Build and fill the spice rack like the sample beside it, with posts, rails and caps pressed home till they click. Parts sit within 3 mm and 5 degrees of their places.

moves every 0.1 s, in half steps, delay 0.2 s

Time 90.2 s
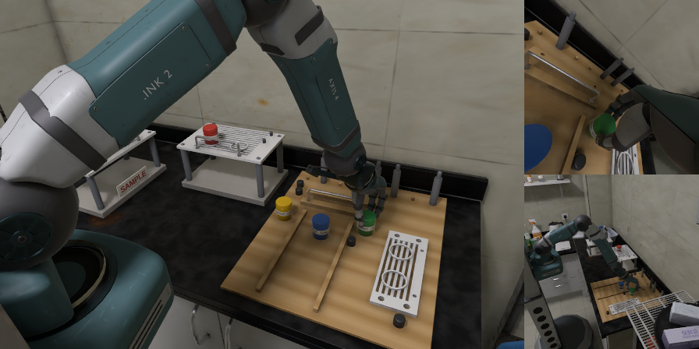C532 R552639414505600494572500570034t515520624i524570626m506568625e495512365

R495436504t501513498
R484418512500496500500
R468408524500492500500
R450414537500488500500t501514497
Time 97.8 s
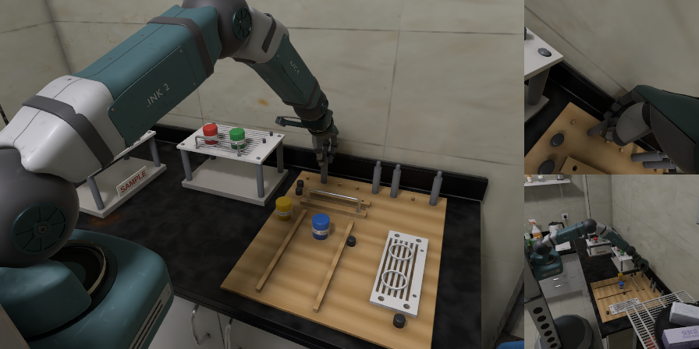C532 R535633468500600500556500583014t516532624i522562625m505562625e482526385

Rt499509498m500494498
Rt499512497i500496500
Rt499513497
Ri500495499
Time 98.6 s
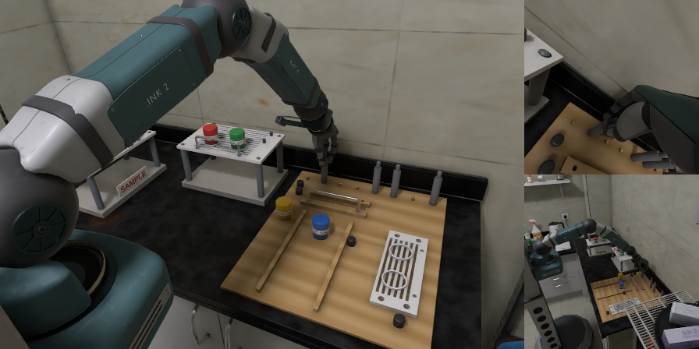C532 R535632468500600500556500583010t515535625i522561626m504559625e482525385

R500452500
R500432500
R497408502
R490394503
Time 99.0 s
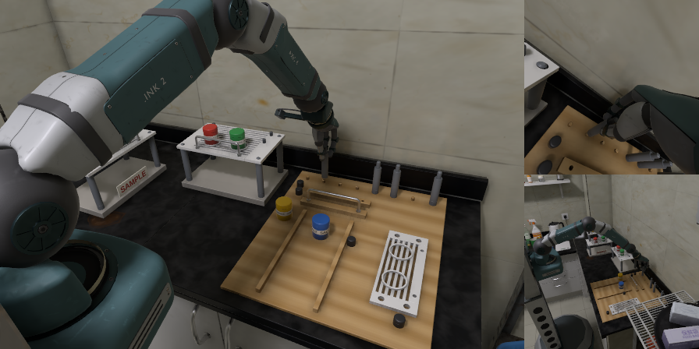C532 R535626468500600500556500583010t515535625i522561626m504559625e482522384

R472392508500496500500
R451402514500492500500
R428424520500488500500
R410444526500486500500
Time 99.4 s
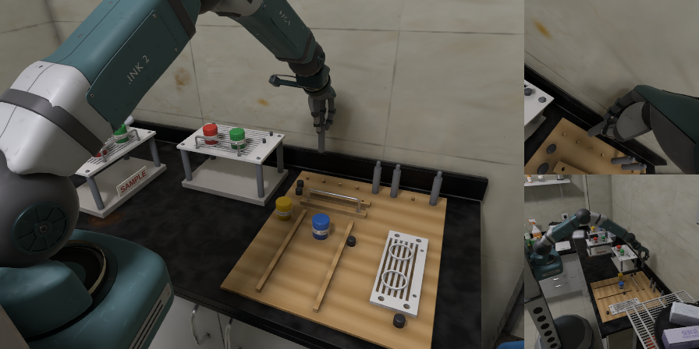C532 R531605469500600500555500584010t515535625i522561626m504559625e477510379

R396462531498482501500
R390474533498482501500
R389482534500482500500
R390482533500482500500
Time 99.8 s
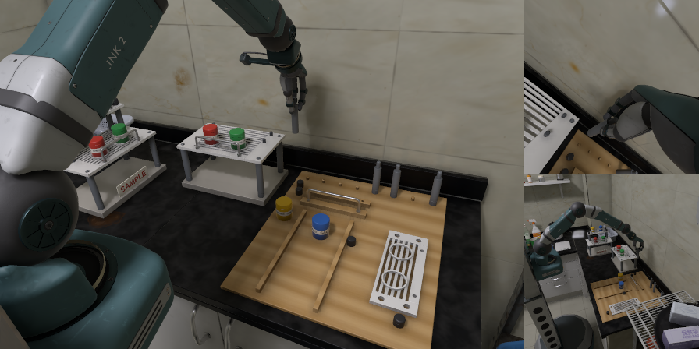C532 R512594474500600500545500589010t515535625i522561626m504559625e468500377

R389482534500480500500
R388482533500480500500
R388482533500482500500
R388482533498482501500
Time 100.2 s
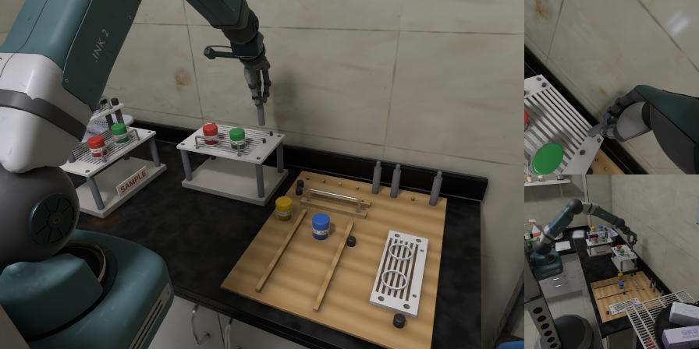C532 R490590481501600500532500595010t515535625i522561626m504559625e459497379

R388484533498482501500
R388486533500482500500
R400494529500484500500
R416502524500486500500
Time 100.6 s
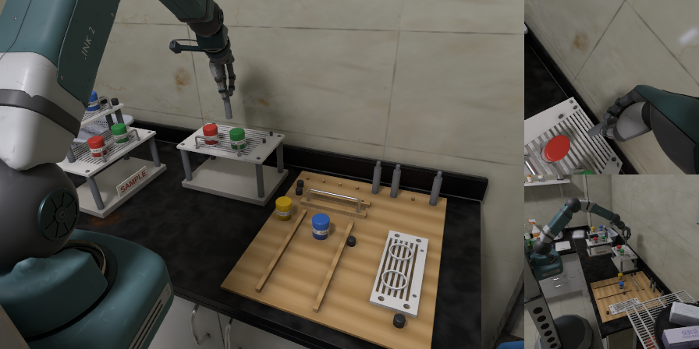C532 R467586488500600500519500598010t515535625i522561626m504559625e450496380

R443512517500490500500
R465518510
R485512503
R494504502501500502500
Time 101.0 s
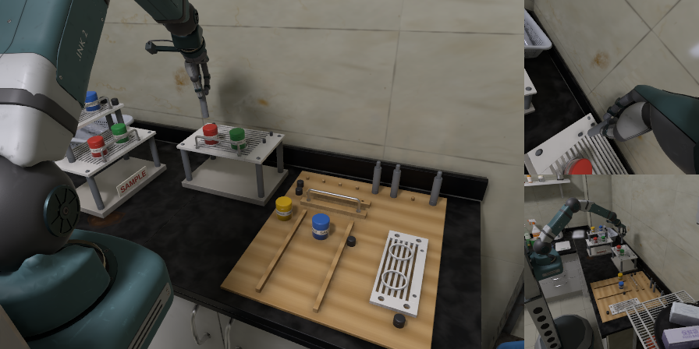C532 R453587492501600499511501599010t515535625i522561626m504559625e444498383

hold
hold
hold
R500514497501502502500
R500528497
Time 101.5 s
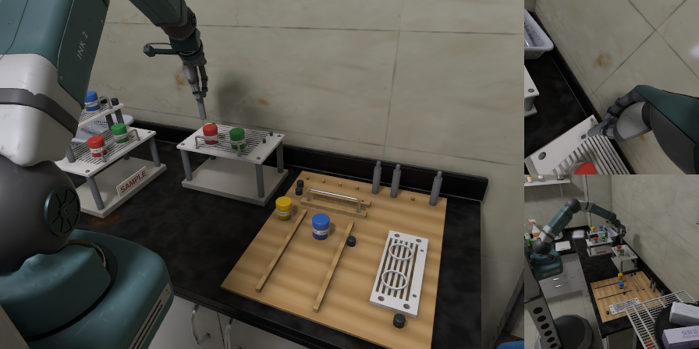C532 R451589493500600500511500599010t515535625i522561626m504559625e444499384

R500534497501502502500
R502530499501502502500
R502524499
R500518500
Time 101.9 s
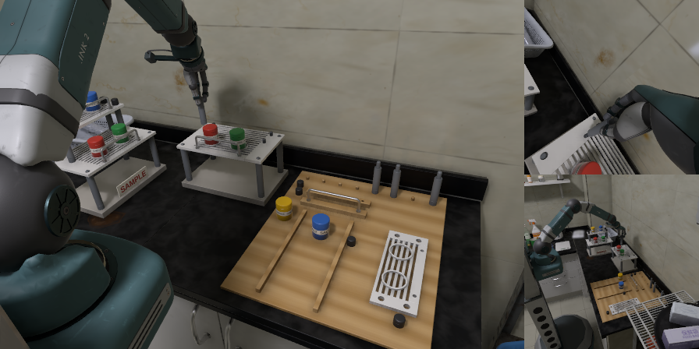C532 R451593493499600501512500599010t515535625i522561626m504559625e444500385

R500516500
R500514500
hold
R500502500
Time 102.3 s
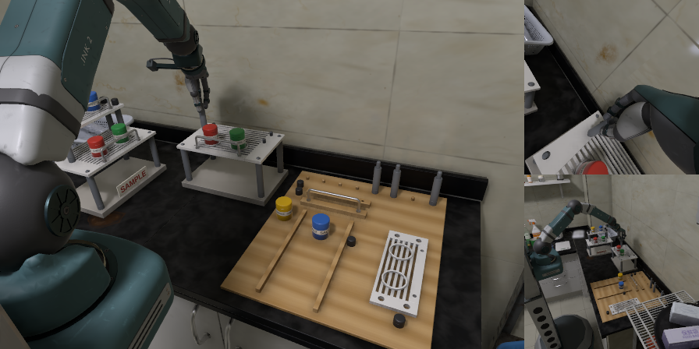C532 R451598492499600501512499599010t515535625i522561626m504559625e444502386

hold
hold
R501504502t501513496i501492497m502497498
R502510503t502522492i500488496m502492497
R504516502t503530487i498484494m501488494
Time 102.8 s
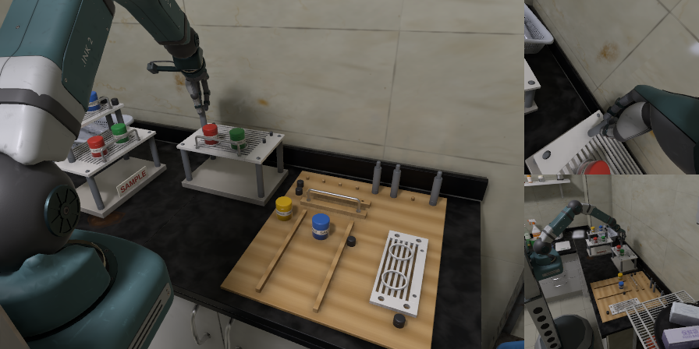C532 R451599492499600501512499599010t515535625i522561626m504559625e444503387

R502520499
R500528497m500487493
R498534497t504528488
R499532498m500488495
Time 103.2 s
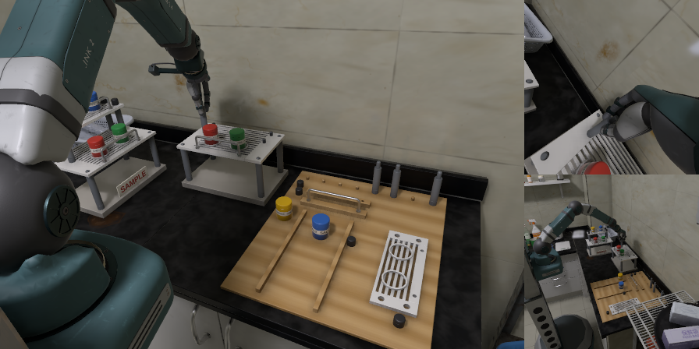C532 R452600493499600502512499599008t515537625i524560626m506560625e444504387

hold
hold
R498516501t501515495i499493498m500494498
R498502504t500499500i500499500m500499500
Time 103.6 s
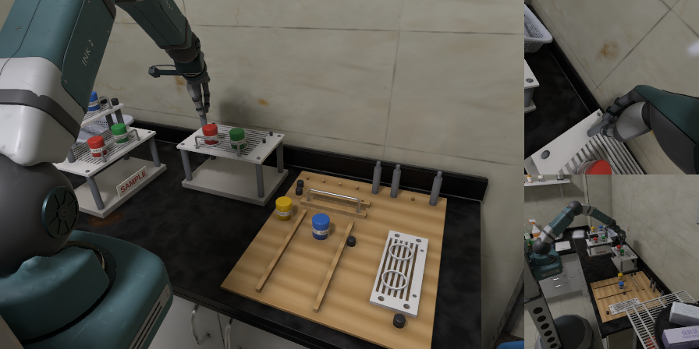C532 R452600492499600503513498599008t515536625i524559626m506559625e444504388

R498498504t500498500i500502500m500502500
R498492501t500497500i499505500m500504500
R500478500t501491499i500511500m500511500
R502462499t501482498i500515499m500518500
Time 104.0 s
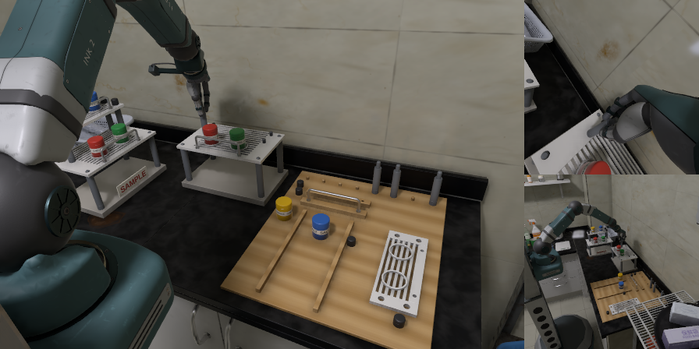C532 R452600493499600501512499599013t514532625i524560626m506561625e444504387

R516448488500504500500t500486499m500511500
R535444474500506500500t500494500i500506500
R564468456500512500500
R585502443500516500500
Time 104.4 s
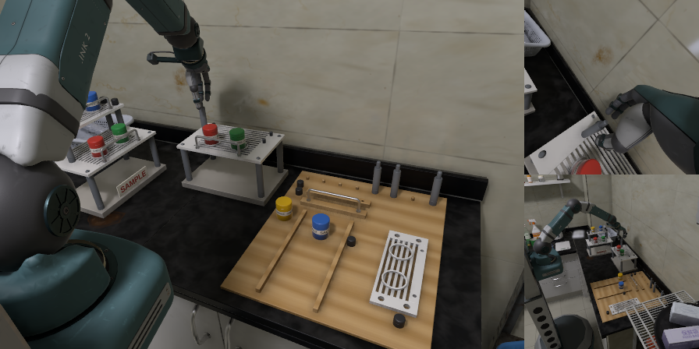C532 R454592491499600501514499599043t515517624i524575625m506576625e444500385

R595524440500518500500
R598532441499518498500
R600534444499518498500
R603534447499518498500
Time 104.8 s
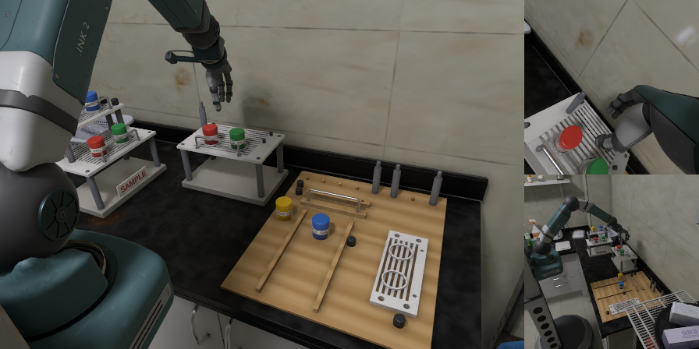C532 R471592480499600502525499597043t515518625i524576626m506576625e450494378

R605536450497518500500
R606536455497520500500
R608534458500520500500
R609534460502520499500
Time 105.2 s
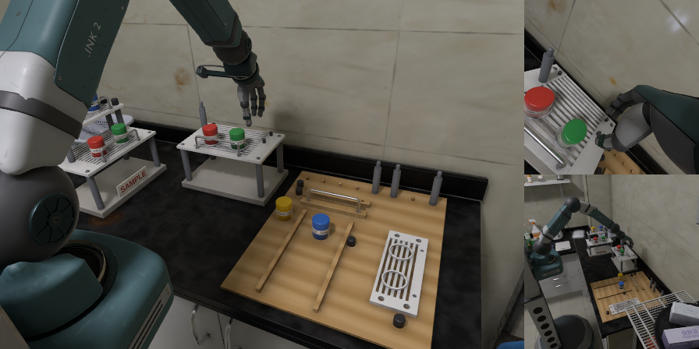C532 R491599469499600501537500593043t515518625i524576626m506576625e458493375

R610534461499518498500
R610534464499518498500
R611534468499518498500
R612534470500518500500
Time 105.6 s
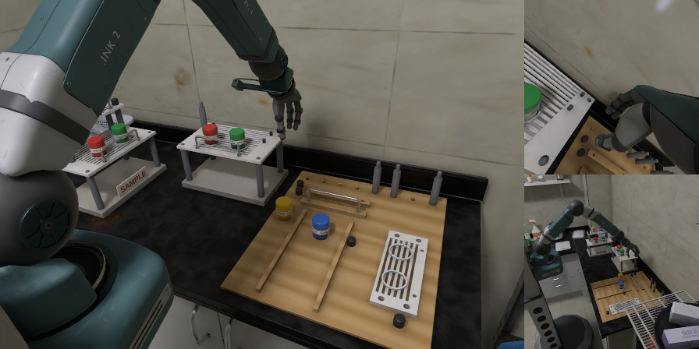C532 R510605463499600501548500587043t515518625i524576626m506576625e467497375

R613532474500518500500
R613532479500516497500
R614532483500514497500
R613532484499514498500
